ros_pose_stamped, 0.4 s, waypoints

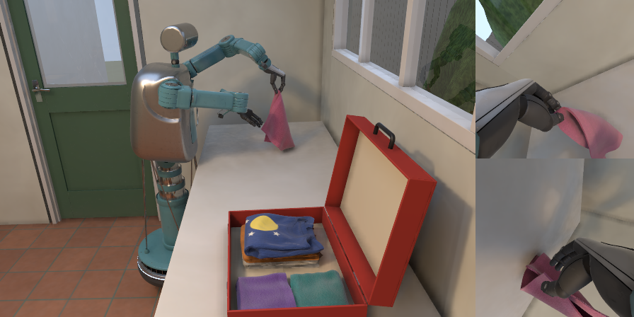R 465 66 134, 55 -65 -52, 61 74 -28, 35, tips 15 22 124, 21 72 125, 4 72 125. L 572 32 310, 0 0 -100, -94 -34 0, 0, tips 16 -41 123, 22 -54 125, 5 -53 124. Base. Camera 293 -1876 749, 3 92 -38, 100 -5 -5
right_pose: {position: {x: 0.4649, y: 0.0664, z: 0.1335}, orientation: {x: 0.231, y: 0.842, z: -0.275, w: 0.403}}
right_gripper: {position: 0.0353}
right_thumb: {thumb_x: 0.0151, thumb_y: 0.0217, thumb_z: 0.1243}
right_index: {index_x: 0.0212, index_y: 0.0719, index_z: 0.1254}
right_middle: {middle_x: 0.0041, middle_y: 0.0721, middle_z: 0.1252}
left_pose: {position: {x: 0.5718, y: 0.0320, z: 0.3103}, orientation: {x: -0.819, y: 0.573, z: 0.000, w: 0.000}}
left_gripper: {position: 0.0000}
left_thumb: {thumb_x: 0.0164, thumb_y: -0.0414, thumb_z: 0.1227}
left_index: {index_x: 0.0221, index_y: -0.0538, index_z: 0.1252}
left_middle: {middle_x: 0.0045, middle_y: -0.0533, middle_z: 0.1239}
base: {forward: 0.0000, left: 0.0000, turn_left: 0.000}

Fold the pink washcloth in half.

right_pose: {position: {x: 0.4719, y: 0.0680, z: 0.1283}, orientation: {x: 0.224, y: 0.837, z: -0.280, w: 0.413}}
right_gripper: {position: 0.0350}
right_thumb: {thumb_x: 0.0151, thumb_y: 0.0216, thumb_z: 0.1243}
right_index: {index_x: 0.0212, index_y: 0.0712, index_z: 0.1254}
left_pose: {position: {x: 0.5716, y: 0.0320, z: 0.3104}, orientation: {x: -0.819, y: 0.573, z: 0.000, w: 0.000}}
left_thumb: {thumb_x: 0.0176, thumb_y: -0.0588, thumb_z: 0.1152}
left_index: {index_x: 0.0199, index_y: -0.0400, index_z: 0.1189}
left_middle: {middle_x: 0.0048, middle_y: -0.0481, middle_z: 0.1212}
base: {forward: -0.0001, left: 0.0000, turn_left: 0.000}
